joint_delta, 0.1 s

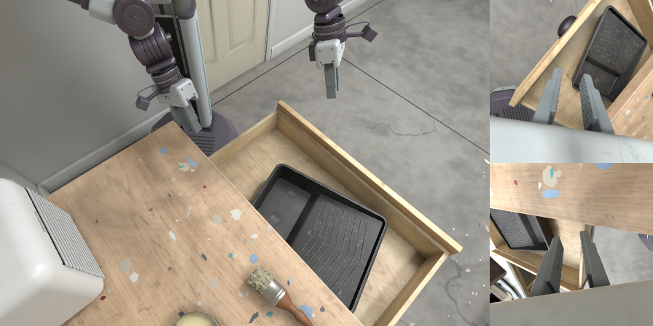R joints 105 -15 -115 102 -49 -18 -123, 436 197 194, 33 33 -88, -44 -77 -46, 27. L joints 15 112 -24 128 -62 -13 18, 363 541 281, 34 27 -90, 92 -29 26, 28. Torso joints 726. Camera 866 361 785, -50 -3 -86, -8 100 0

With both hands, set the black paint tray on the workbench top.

R443485506468489442507500 L524452422446594416340500
